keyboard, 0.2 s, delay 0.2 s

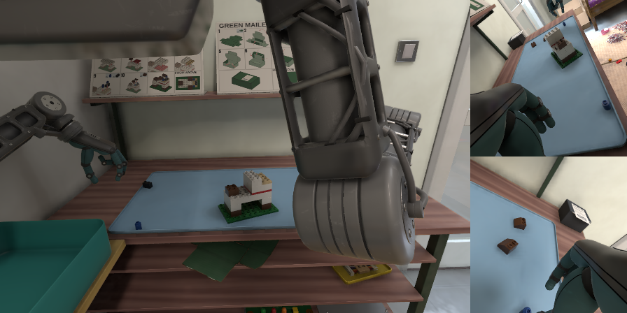R 355 310 599, 0 100 1, 33 -1 94, 19, tips 15 23 125, 15 70 125, 6 44 74, -10 40 66. L -373 273 613, 0 100 0, -93 0 -36, 43, tips 15 -18 124, 24 -76 125, 7 -76 125, -10 -40 66. Base. Camera 399, -1 34 94, 100 3 0

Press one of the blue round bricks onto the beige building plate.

R> f23 w1 L> x1
